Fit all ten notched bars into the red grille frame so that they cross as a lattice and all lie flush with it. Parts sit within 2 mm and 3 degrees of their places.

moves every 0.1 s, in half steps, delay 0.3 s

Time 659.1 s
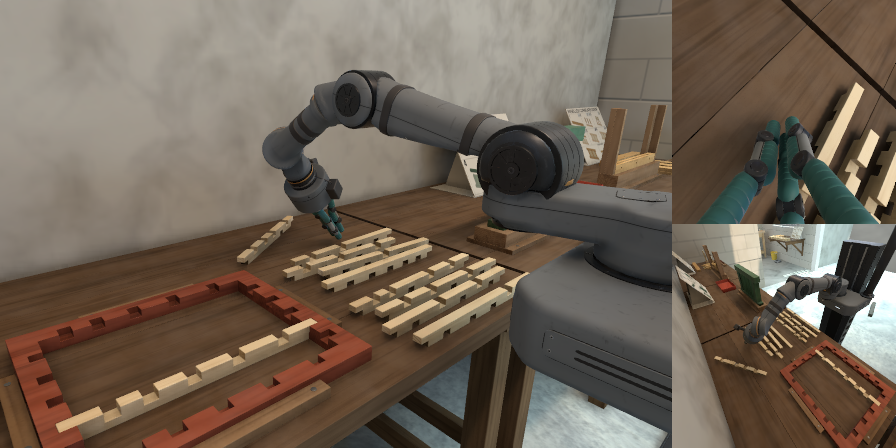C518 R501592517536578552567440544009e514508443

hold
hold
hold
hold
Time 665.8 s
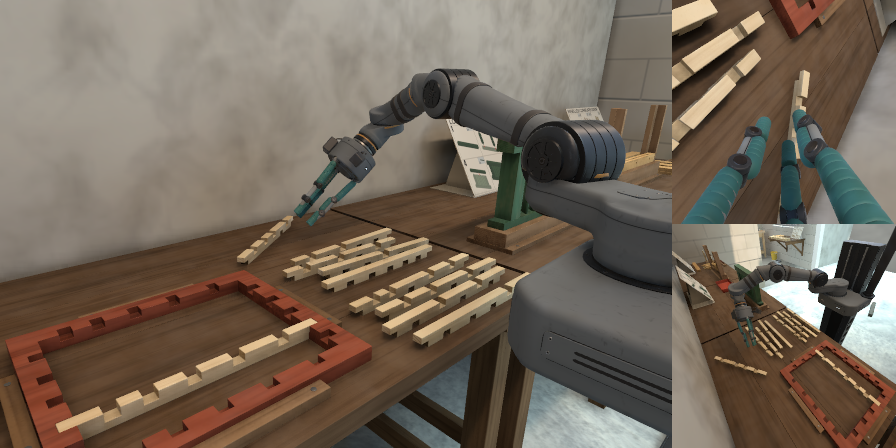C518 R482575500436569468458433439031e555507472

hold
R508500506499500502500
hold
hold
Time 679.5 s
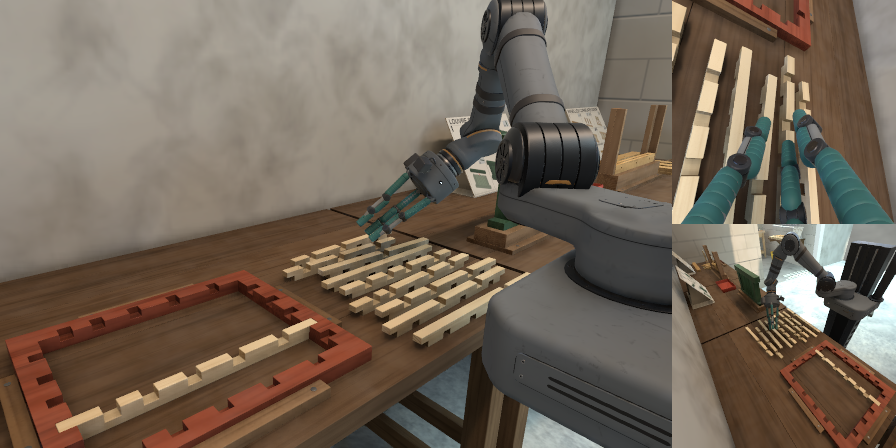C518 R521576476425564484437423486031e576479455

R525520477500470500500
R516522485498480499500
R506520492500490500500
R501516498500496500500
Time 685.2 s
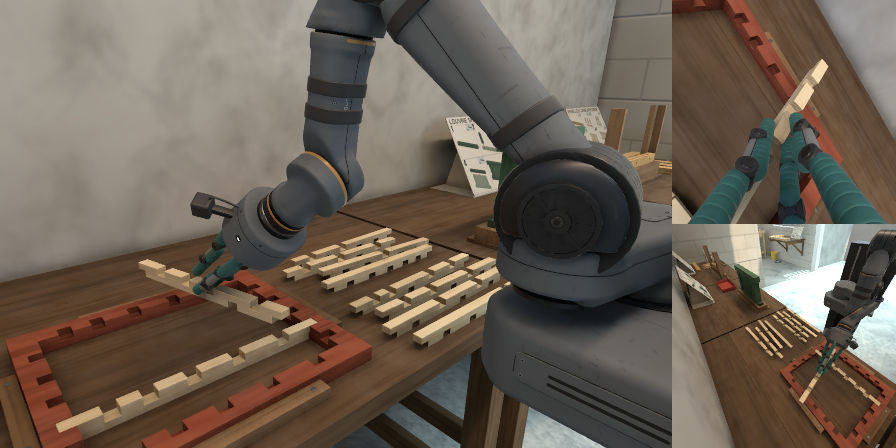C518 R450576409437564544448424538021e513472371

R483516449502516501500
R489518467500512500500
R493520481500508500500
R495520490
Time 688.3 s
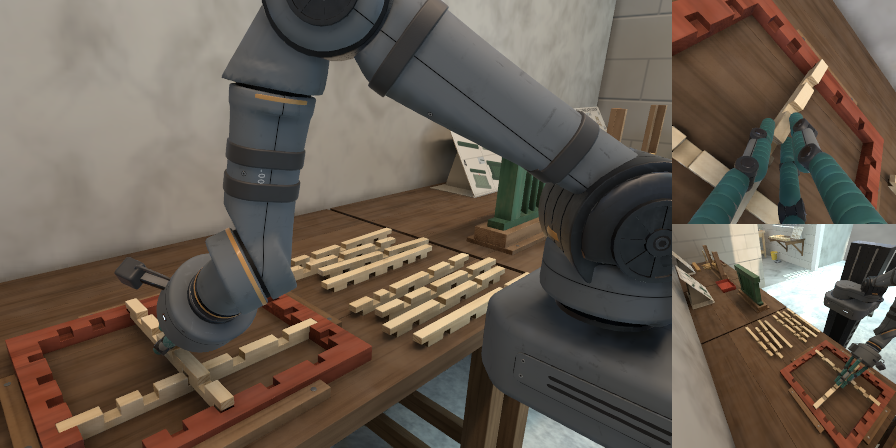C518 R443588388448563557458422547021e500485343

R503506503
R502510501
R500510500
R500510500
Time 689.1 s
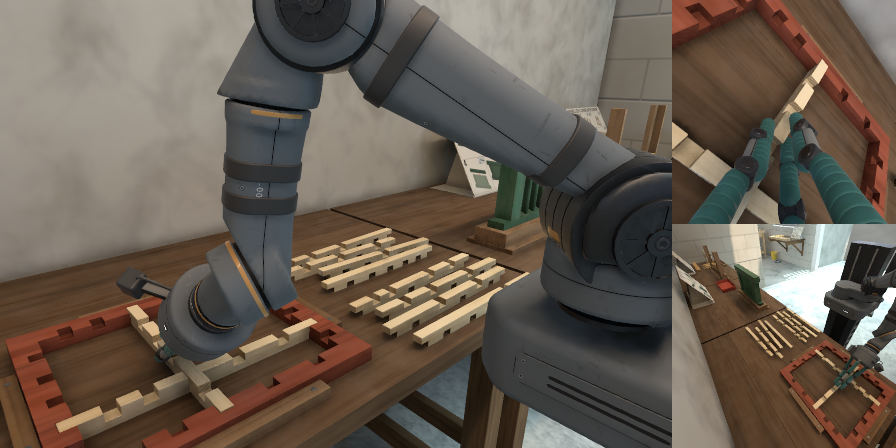C518 R443591388448563557458422547021e498488344

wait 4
R500504500500500500510
hold
hold
hold
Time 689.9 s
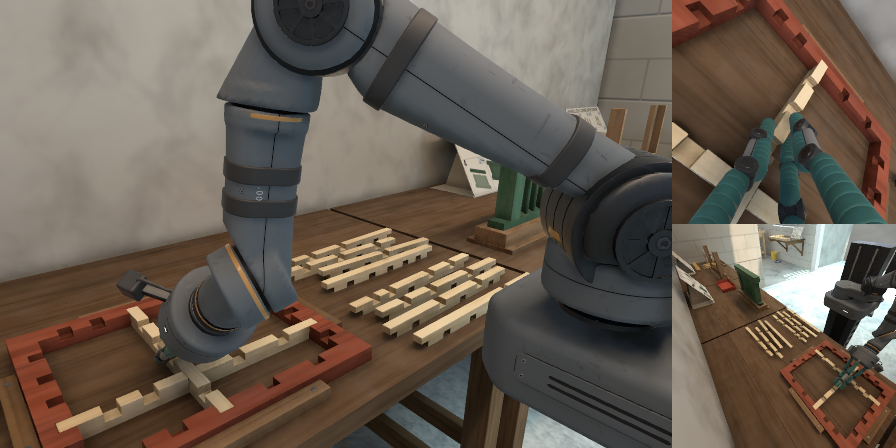C518 R443592388448563558458422547021e498488344

hold
hold
R500498500
R500488500
R500478500
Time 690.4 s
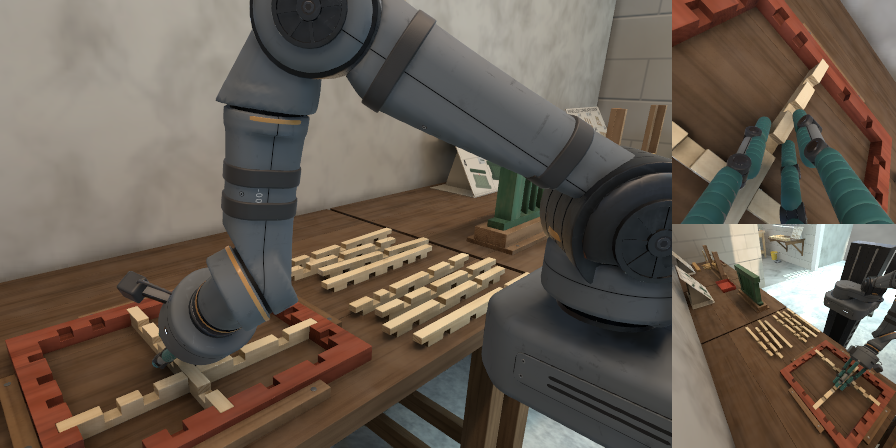C518 R443592388448563558458422547031e498489344

R500464500
R500454500
R503454505498498499500
R505460515498496499500
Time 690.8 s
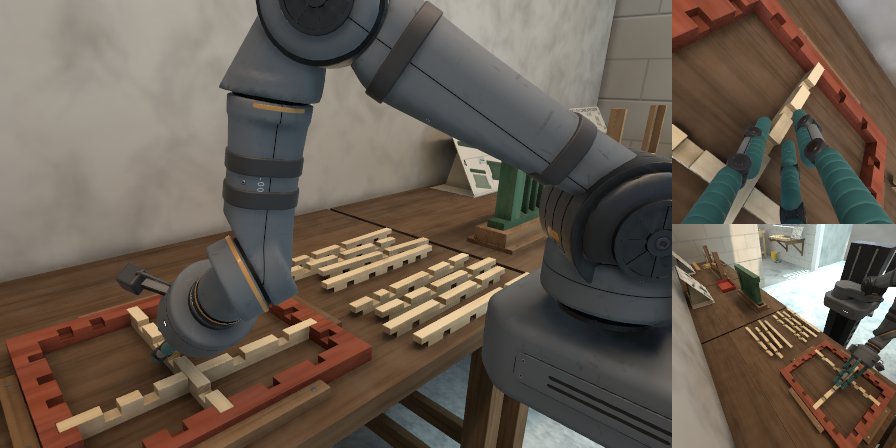C518 R443589388448563557458422547031e499487344

R507468529500492500500
R512476542500486500500
R516482555498480499500
R521486568498476499500
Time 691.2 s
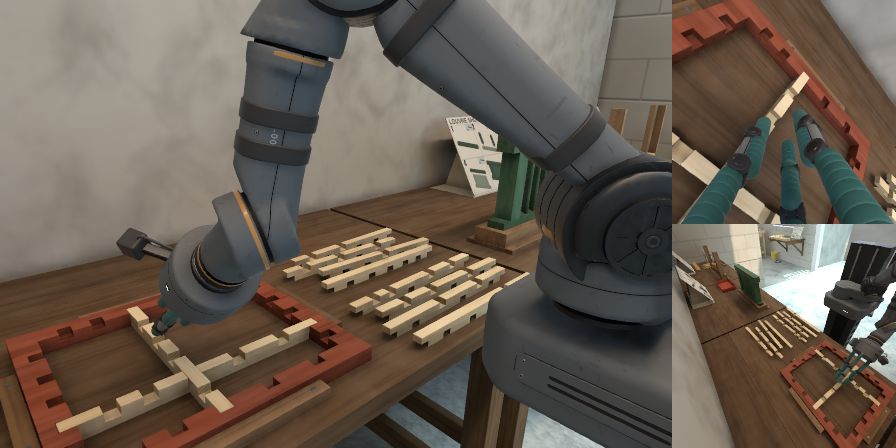C518 R444579389447563556457423547031e505478345

R526492577497472497500
R529498580497470497500
R532500583497468497500e539492609
R535500582497466497500e543496613
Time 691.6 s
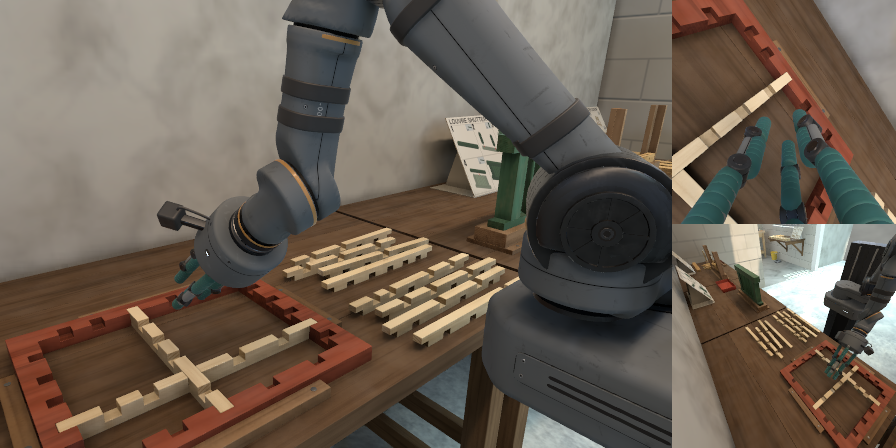C518 R448576402439564547450423540031e510473357

R540500579497466497500e544498611
R544502577497466497500e544500611
R550502574497464497500
R555500571497464497500
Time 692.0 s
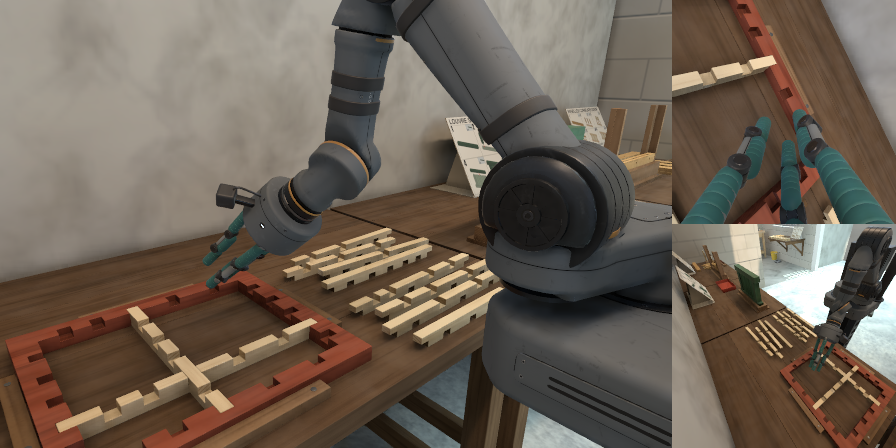C518 R455575420432566531440425528031e518471380

R561500567498464499500
R569500564498462499500
R578500556500460497500
R588502551498460496500
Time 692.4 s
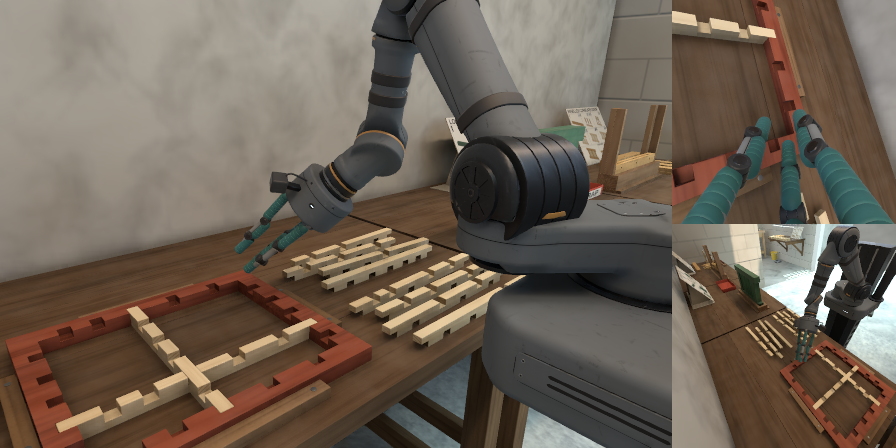C518 R466575435428568513433427512031e528470403

R596502545498460496500
R605500540500458497500
R613500531500458497500
R620500523500458497500
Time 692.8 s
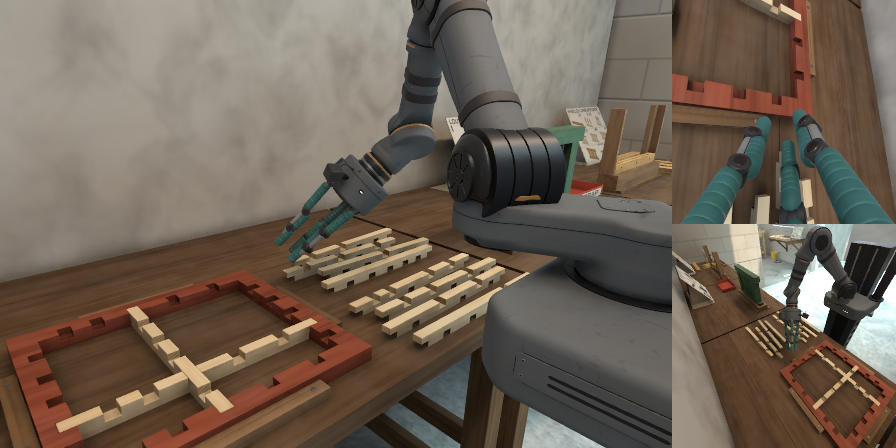C518 R484575447429570492430429492031e540471424

R622502517501460496500
R622504512503460497500
R614508508501462498500e553524537
R605512506500466497500
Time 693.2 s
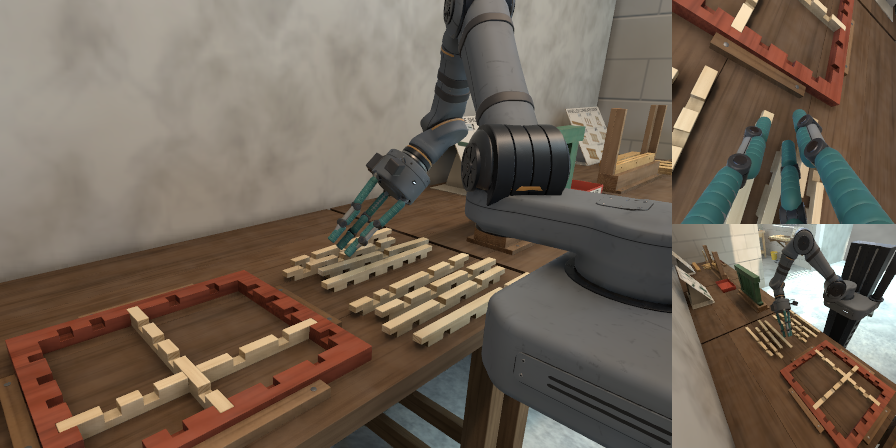C518 R508575454437572472434431471031e555473439

R587518503500472497500
R567520502501478498500
R544522501501486498500
R526524501501492498500
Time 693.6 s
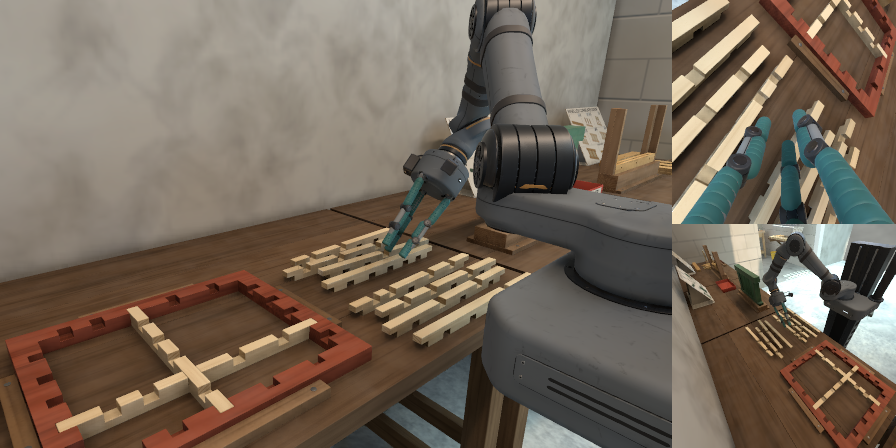C518 R533577455447573457443432454031e567478447

R511522499
R503514500
R500508500
hold
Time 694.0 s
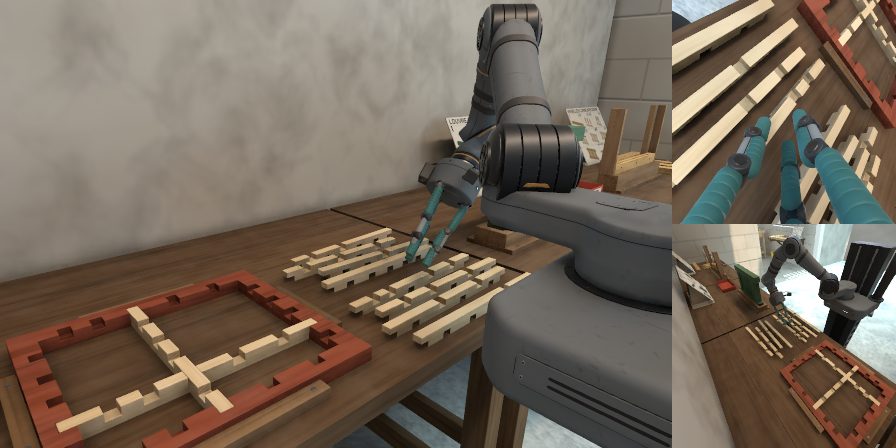C518 R541582455452574453447433449031e573482452

hold
hold
R500514500
R499530502501500498500
R500534503
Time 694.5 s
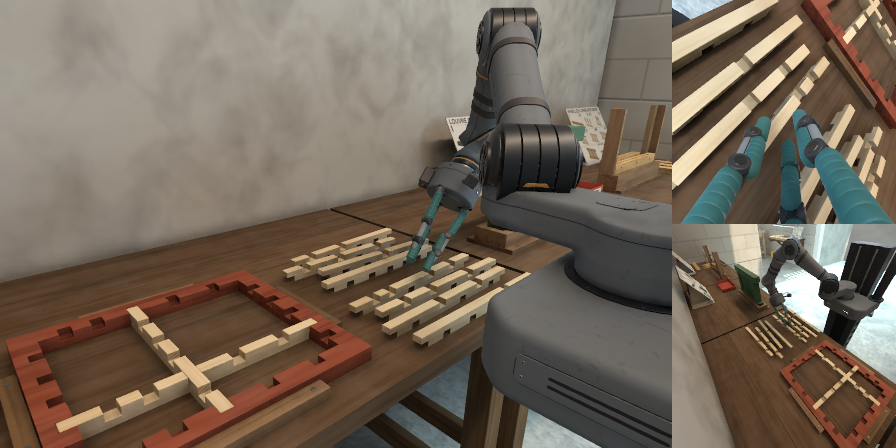C518 R542584455452574453447433448031e573483453

R500528500
R500518500
R500510500
hold
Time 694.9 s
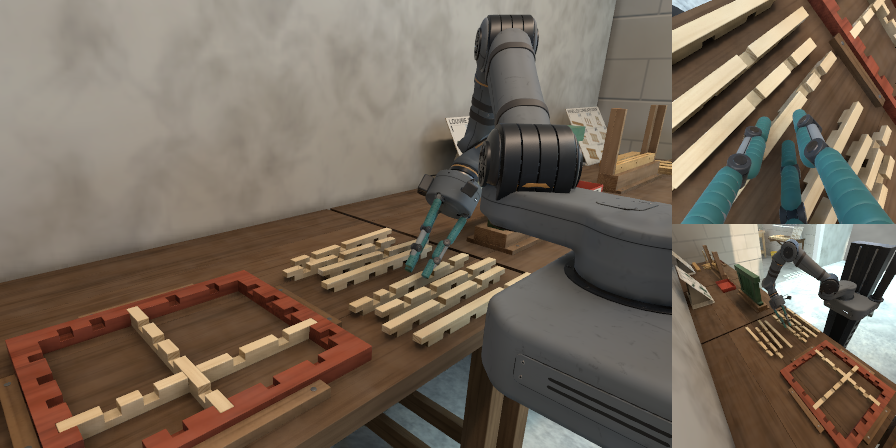C518 R542589456452575453446433448031e573486455

hold
R500500500500500500489
hold
hold
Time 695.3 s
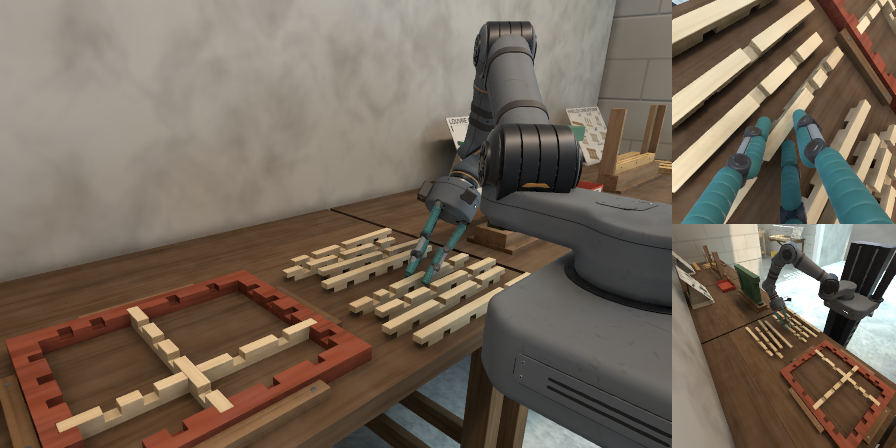C518 R542591456452575454446434448031e573488456

hold
hold
hold
R500490500500500500487
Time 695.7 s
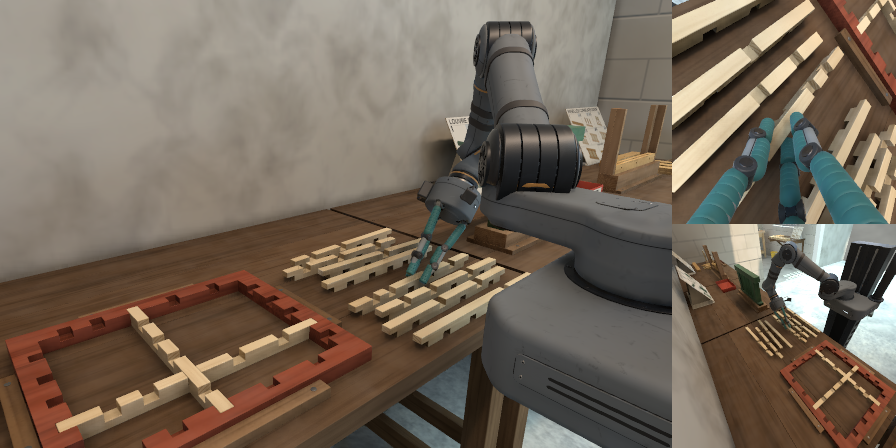C518 R542591456452575454446433448022e573488456

R500476500
R500462500
R498454499
R491456495
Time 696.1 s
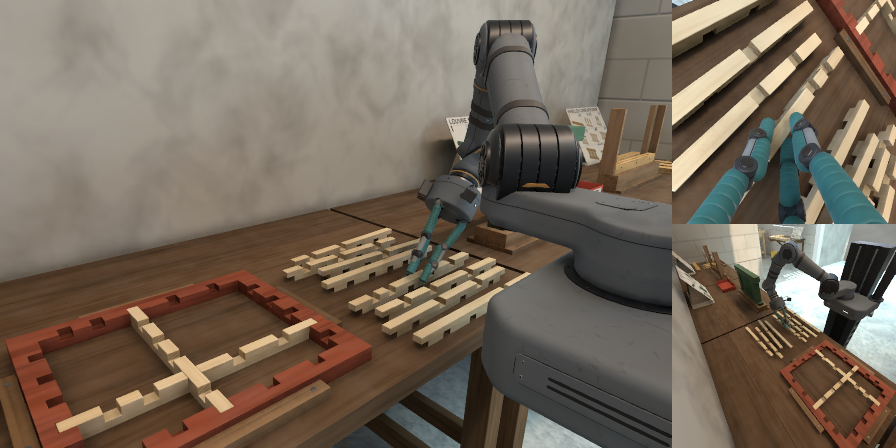C518 R542590456452575454446434448022e573487456

R482464490
R466472479
R447476470
R426482458
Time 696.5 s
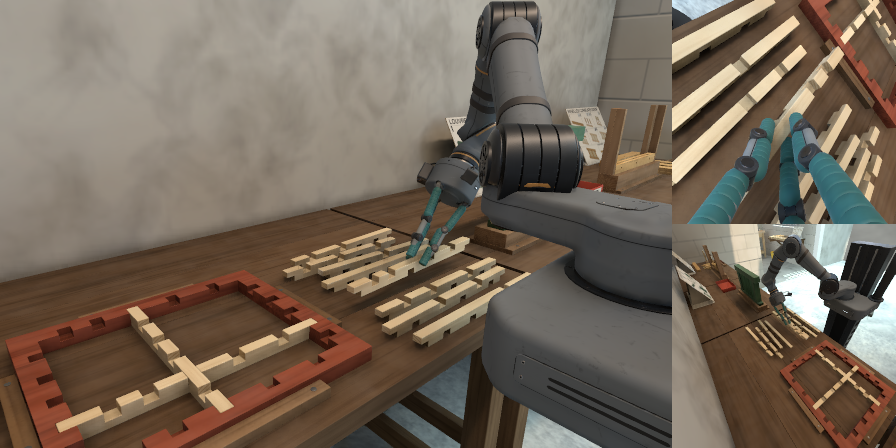C518 R540581455453575454446434448021e572481452

R409488449
R395494442e425484452
R389496437500502500500
R385498434
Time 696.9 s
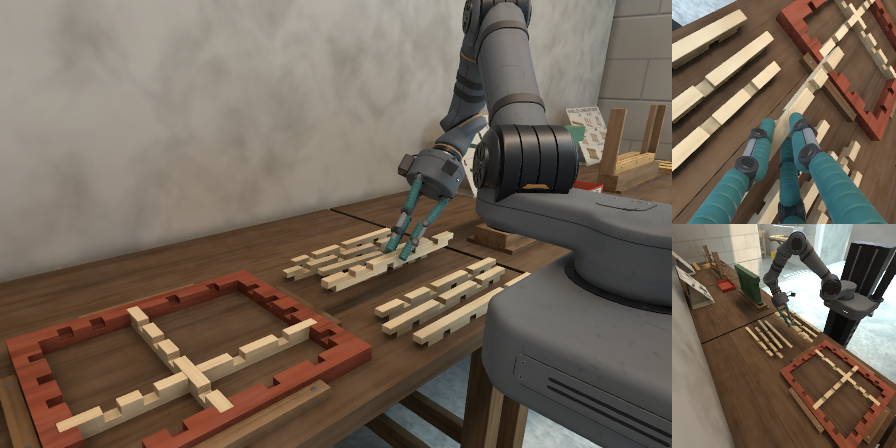C518 R527576448453575454446434448021e564476446

R386498437
R386500437
R384500435
R384500436499502502500
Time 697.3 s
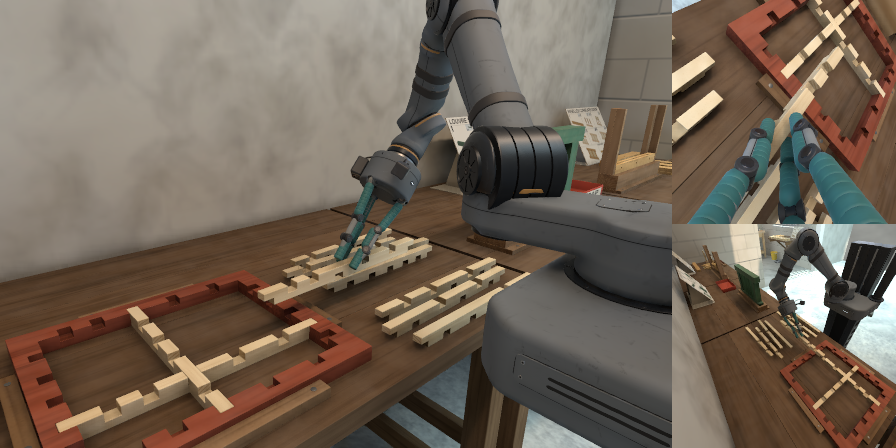C518 R503576434453575454446434448021e548473435

R384500436
R384500438502502501500
R384502438502502501500
R392506442e435518447
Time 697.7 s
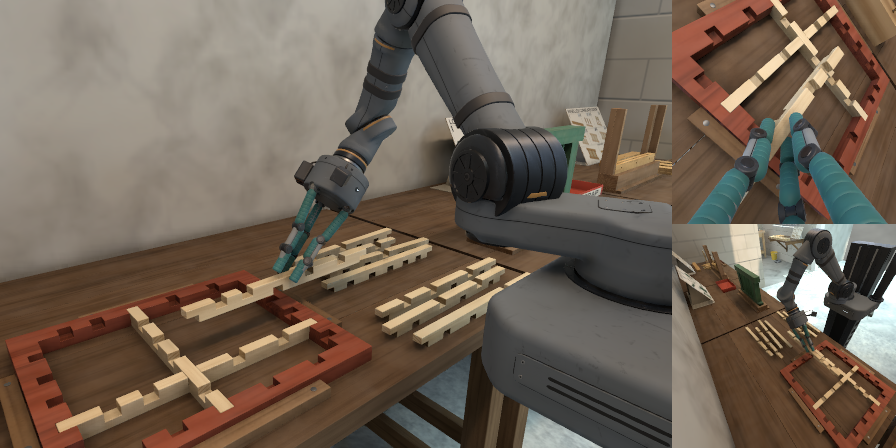C518 R478576420453575454445434449021e532472426

R401510447
R419514457502504501500
R436516467
R457518482
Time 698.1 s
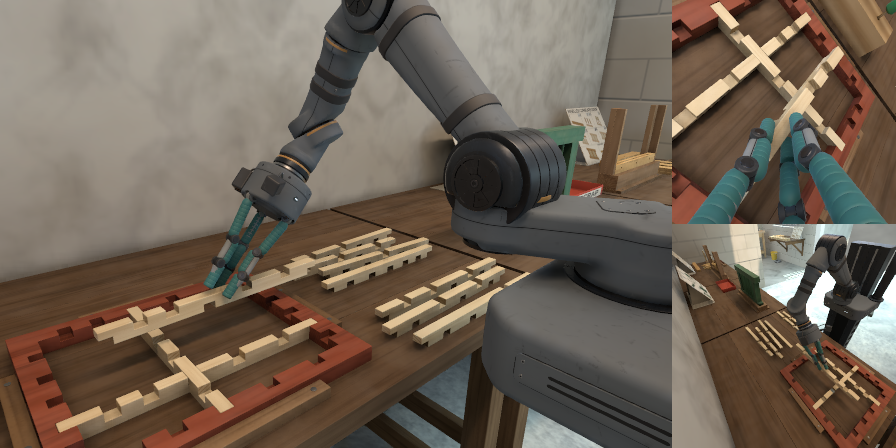C518 R454577406452575454445434449021e517475415

R474520491
R487518497
R496514499
R500508500
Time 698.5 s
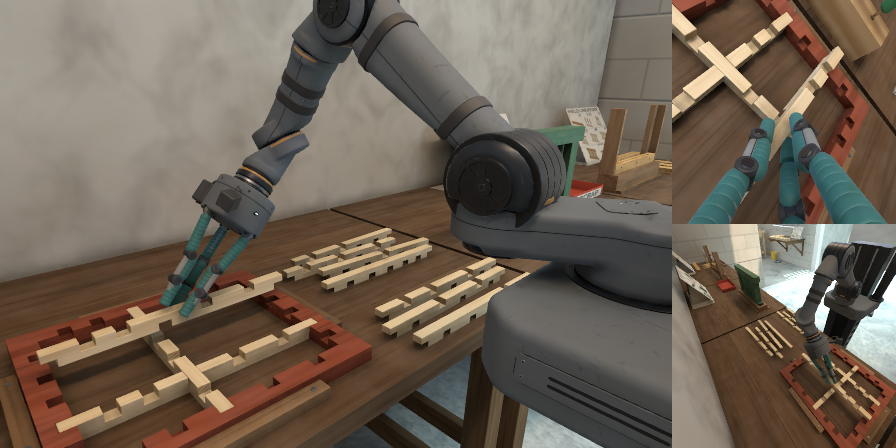C518 R442581400452575455444434450021e507479409

R502502501
hold
hold
hold
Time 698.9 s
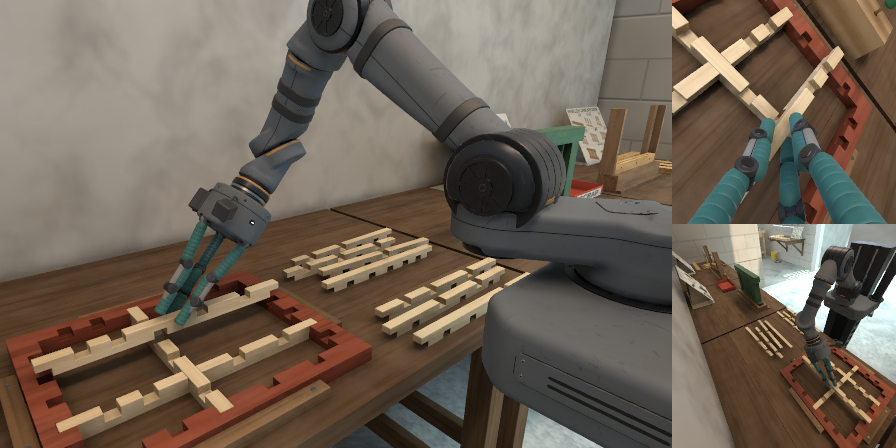C518 R441583399451575455445434450021e505481410

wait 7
R500502500
R500504503499500502500
R500508503
R500510503
R500512500
R500510500
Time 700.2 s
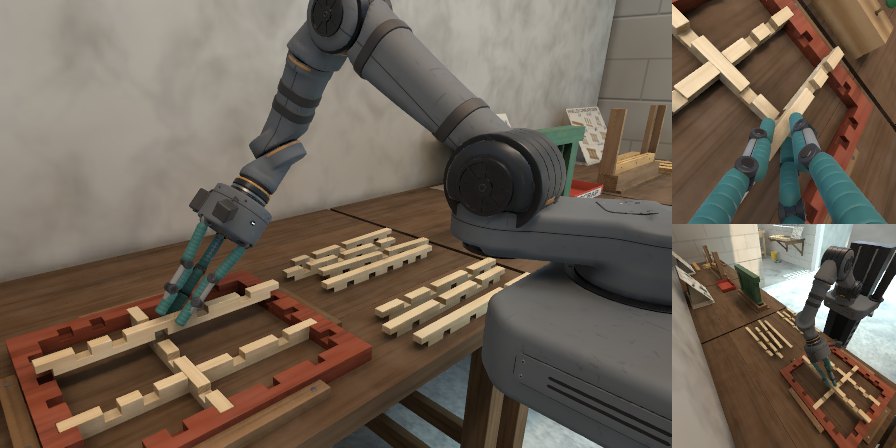C518 R441584400451575455445433450021e505482410

R500510500
R500512500
R500512500
R500510500
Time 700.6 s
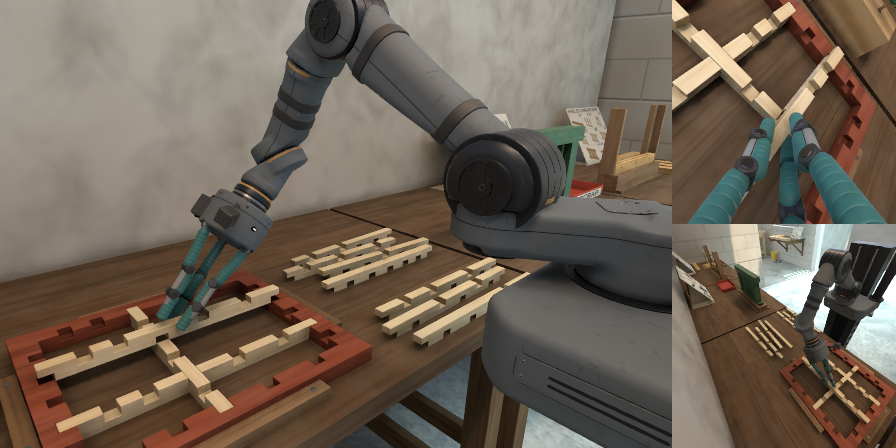C518 R441586400451574455445433450021e505483411

R499506502
hold
R501502498500500500500
R503504497
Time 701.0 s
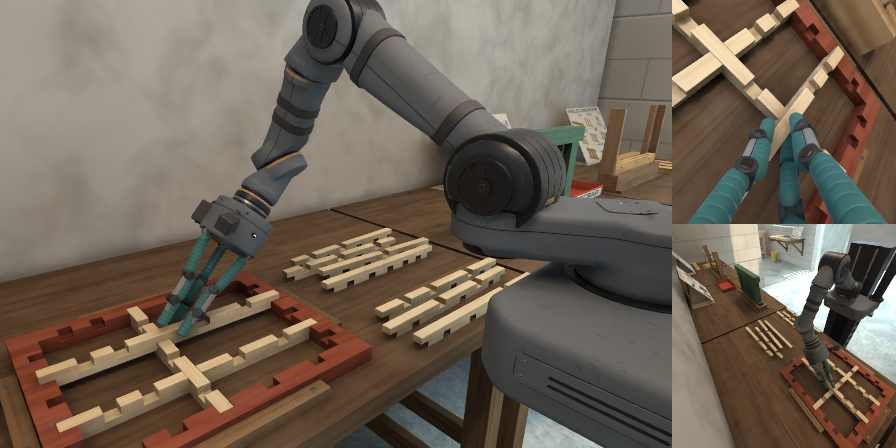C518 R441589400451574455445433450021e504485412

R501508498
R500512500
R500512500
R500510500
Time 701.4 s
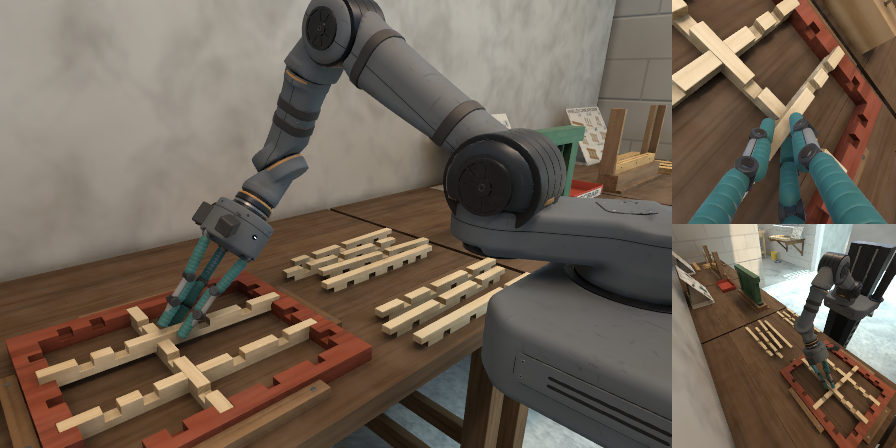C518 R441589400450574455445433450021e504485412

hold
hold
hold
hold
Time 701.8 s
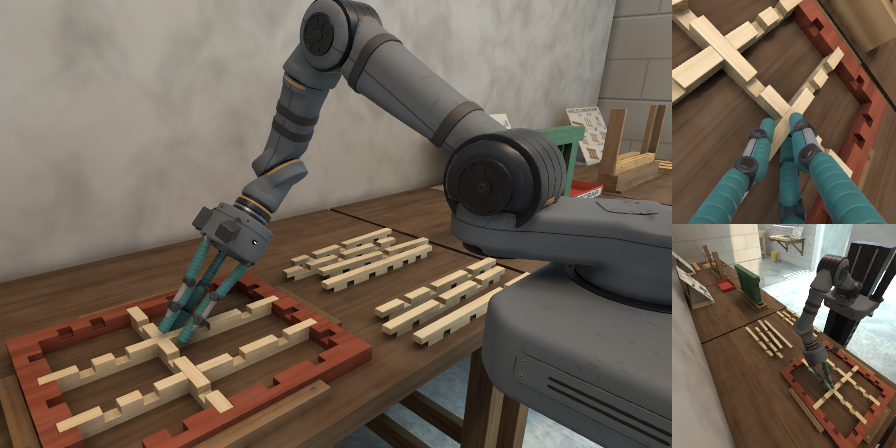C518 R441591400451574455445433450021e503487413

hold
hold
hold
R500500500
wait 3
R500500500500500500510
hold
hold
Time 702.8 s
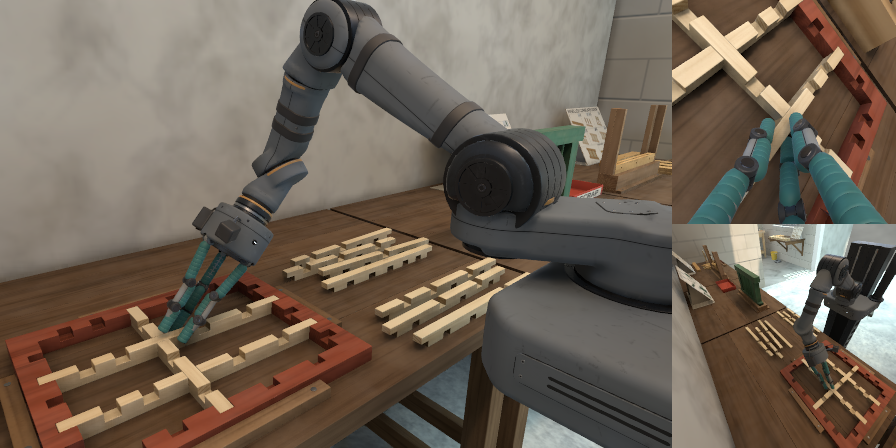C518 R441591400451574455445433450021e503487413

hold
hold
hold
R500492500
